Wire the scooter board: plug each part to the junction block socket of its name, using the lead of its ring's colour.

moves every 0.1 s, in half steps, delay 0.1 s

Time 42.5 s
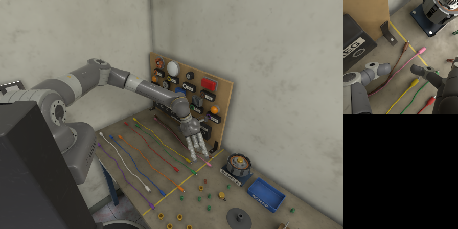C535 R535680436543589486492488401042t500466658i530622659m500531660r470623659e416581446

R433490533498536504500
R442494528500536506500
R445496525501536504500
R448498522504536504500e487494501
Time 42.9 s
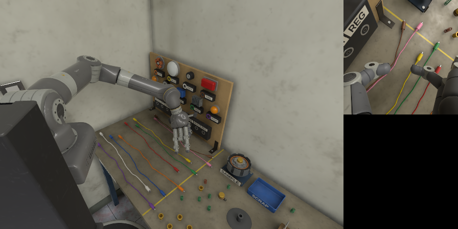C535 R518678443534590474464487408043t500466658i530622659m500532660r470623659e405577446

R446498524504536504500
R449498524507536505500
R450498525508536503500
R453498525508536503500
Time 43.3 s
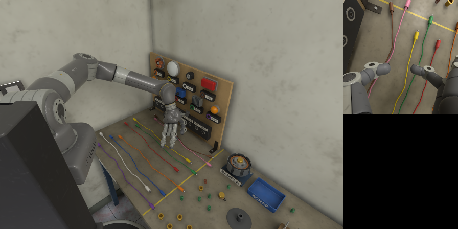C535 R508678447525592471443490419043t500466658i530622659m500532660r470623659e403575446

R453500528511534504500
R456500528513534502500
R459500529514534504500
R461500532514532504500
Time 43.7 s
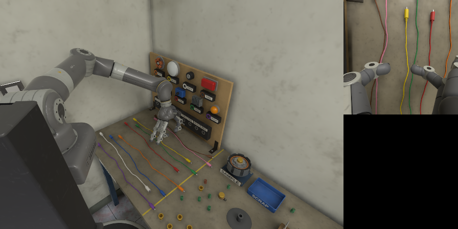C535 R498677453516595474423495436043t500466658i530622659m500532660r470623659e401570446

R463500530515532502500
R465498533518532503500
R468500533518532503500
R474500537518530503500
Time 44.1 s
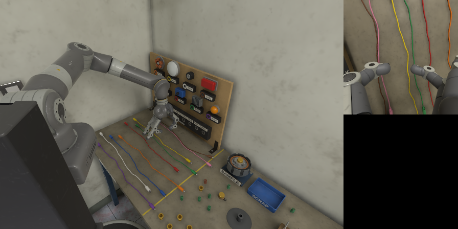C535 R489677461509598483410501457043t500466658i530622659m500532660r470623659e400564446

R475500538518530503500
R476500540521530503500
R481500538521528503500
R483500541521528503500e496488498
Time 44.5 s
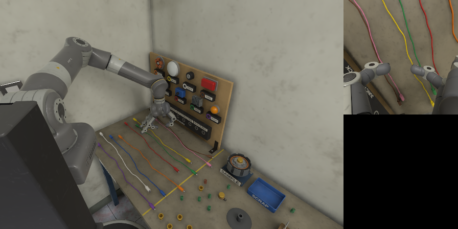C535 R483678471504600498402504483043t500466658i530622659m500532660r470623659e400558446

R485500543521530503500e496490498
R486500544520530501500e497482497
R486500544520528501500e497482497
R489502545521528503500e496490498
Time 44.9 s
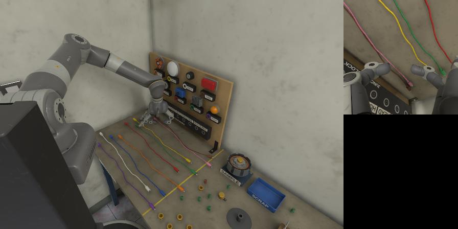C535 R480678480504599510400504504043t500466658i530622659m500532660r470623659e399556445

R489502545523530501500e496492498
R489502545521530500500e493492498
R490502546520530501500e490496498
R488504550520530501500
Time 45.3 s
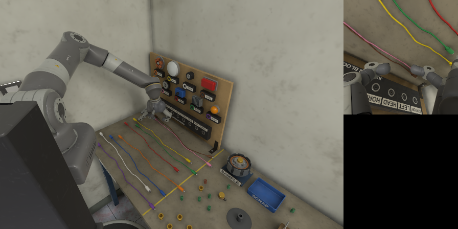C535 R477678492508596526405499530043t500466658i530622659m500532660r470623659e397554445

R488508553520530498500
R483510563520530498500
R476516572520528501500
R473528572514520501500
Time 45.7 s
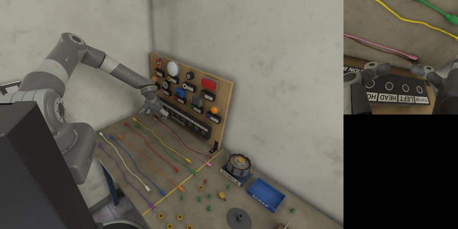C535 R474680503514592536413494549043t500466658i530622659m500532660r470623659e395555445

R474540561508510503500
R480542541504504502500e501542504
R490538519e500536503
R495524507e501522501
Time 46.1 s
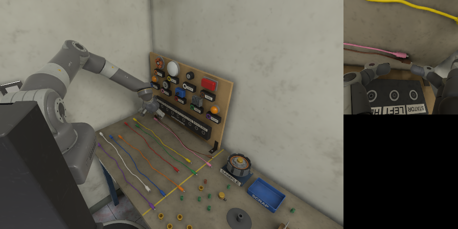C535 R470688515516590540417490555043t500466658i530622659m500532660r470623659e395562445

R499508501e500506500
Re500500500
hold
R499502499
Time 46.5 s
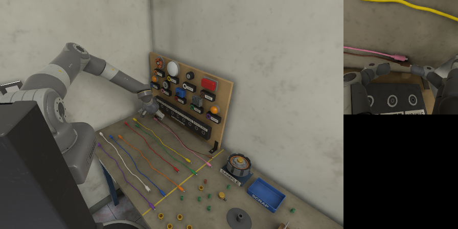C535 R469690515516590540417490555043t500466658i530622659m500532660r470623659e395565446

R500514500501508501500
R501530501501516501500
R503534500500514500500
R500528500
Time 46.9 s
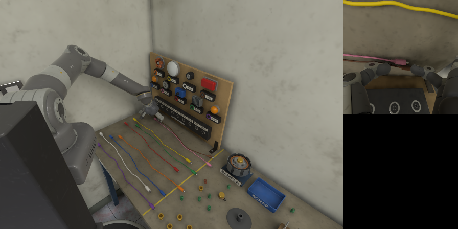C535 R469695516518590539421489561043t500466658i530622659m500532660r470623659e395567446

R500516500
hold
R497508500
Rt500503501i500503497m500497500r500502498
Rt500511501m500489500
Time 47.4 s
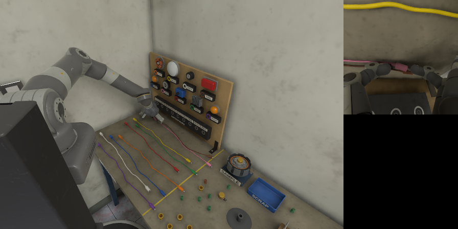C535 R470697516519590539422490562042t500467657i530622659m500532660r470623659e395570446

Rt500512501m500488500
Rt500500501i500503497m500499499
Rt500501499i500501499m500496497r500501499
Rt500501499i500499501m500495497r500498501
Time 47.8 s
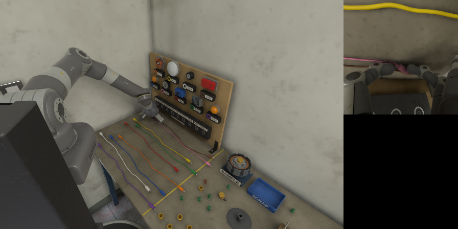C535 R470697515519590539422490562025t500475657i530622660m500523661r470622660e395570446

Rt500503500i500497503r500496503
Rt500503500i500496503m500494498r500496503
Rt500504500i500495504m500495498r500498502
Rt500504499i500495504m500495498r500499501
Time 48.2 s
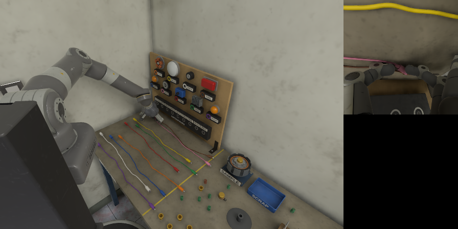C535 R470697516519590539422490562020t500476656i530618663m500519658r470614666e395570446

Rt500505500i500493505m500495499r500499500
Ri500495504r500498501
Rt500502501i500497502m500500501
Ri500499500m500500502r500498501
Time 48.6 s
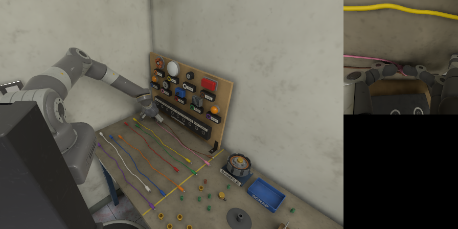C535 R469697516518590539422489562011t500480656i530614666m500514656r470611668e396570446

Rt500501501i500501499
Rt500502501i500499500r500499500
Ri500497502m500499501r500501499
Rt500502500i500497502
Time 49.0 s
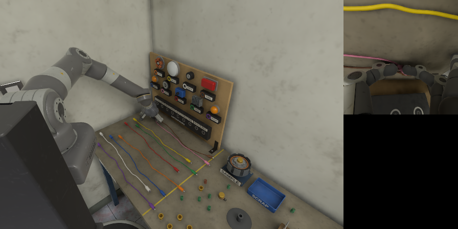C535 R469697516518590539422489562010t500481656i530614665m500514657r470609669e395570446

R500504494t500502500m500498500r500502499
R502502487
R503500476499500499500t500502500m500498500r500501499e485498498
R499500466
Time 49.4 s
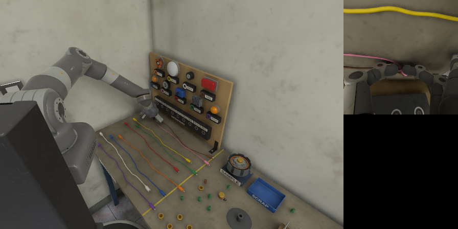C535 R469697514518590539422489562007t500483656i530613666m500513658r470611667e395569446

R498502467m500498500
R500506473t500501500i500499501
R502506485t500500501i500501499m500500501r500503498
Rt500496501i500505496m500505502r500508494
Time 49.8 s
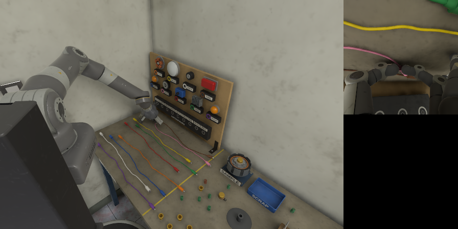C535 R469697508519590539422489562004t500484656i530614666m500511657r470611667e393569445

Rt500493502i500509493m500510503r500512491
Rt500492502i500506496m500510503
Rt500491502i500507494m500508501r500507495
Rt500492502i500503497m500503500
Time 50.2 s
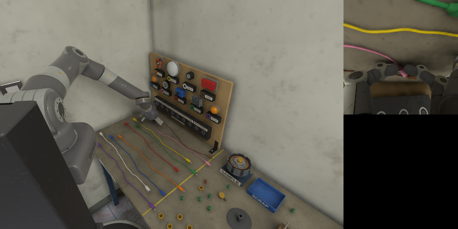C535 R469697508519590539422489562013t500482656i530622660m500518660r470622659e392569445

Rt500492503
Rt500493503
R499494493t500493504
R497482487
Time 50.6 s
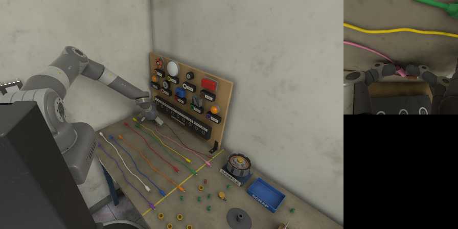C535 R469697508519590539422490562021t500477656i530624657m500521660r470625657e392569445

R495474488t500496503
R494470490t500501500
R496482493t500504499
R499494499
